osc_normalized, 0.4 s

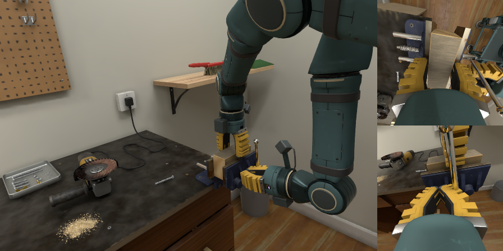R 561 17 890, 98 0 -21, 0 -100 -1, 0. L 645 -20 928, 0 0 -100, -100 1 0, 42. Camera 242 464 1225, 73 -60 -32, -65 -75 -9

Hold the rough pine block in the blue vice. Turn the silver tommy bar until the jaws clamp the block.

[0.006, -0.422, -0.066, 0.000, 0.000, 0.000, 1.00, 0.000, -0.001, 0.000, 0.000, 0.000, 0.000, 0.24]
